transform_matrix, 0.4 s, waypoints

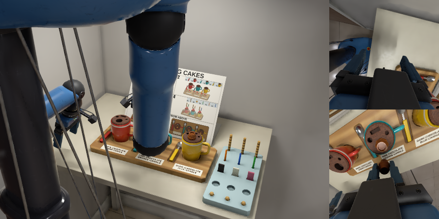R 397 52 153, 0 0 -100, -5 -100 0, 30. L 216 293 102, -7 27 -96, 97 24 0, 94. Base. Camera -432 -582 843, 72 47 -51, 56 -83 3
right matrix: 0.999 -0.046 -0.002 0.397 -0.046 -0.999 -0.004 0.052 -0.002 0.004 -1.000 0.153; gripper: 0.030
left matrix: -0.234 0.970 -0.070 0.216 0.930 0.244 0.274 0.293 0.282 -0.001 -0.959 0.102; gripper: 0.094
base: 0.000 0.000 0.000

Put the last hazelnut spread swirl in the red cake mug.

right matrix: 0.998 -0.056 -0.002 0.402 -0.056 -0.998 -0.001 0.152 -0.002 0.001 -1.000 0.163; gripper: 0.027
left matrix: -0.234 0.969 -0.073 0.216 0.931 0.245 0.269 0.293 0.278 -0.005 -0.960 0.101
